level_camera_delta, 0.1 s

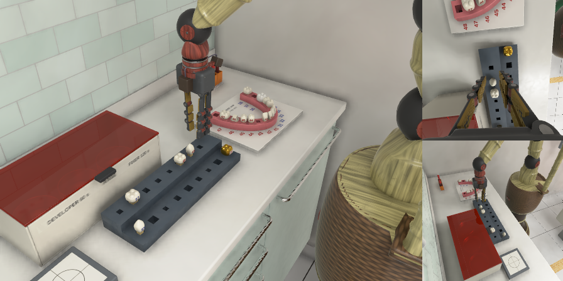R -37 582 887, 0 100 1, 76 0 -65, 34. Camera 710, 0 58 82, 100 0 0

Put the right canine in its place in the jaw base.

R482506477499491501500
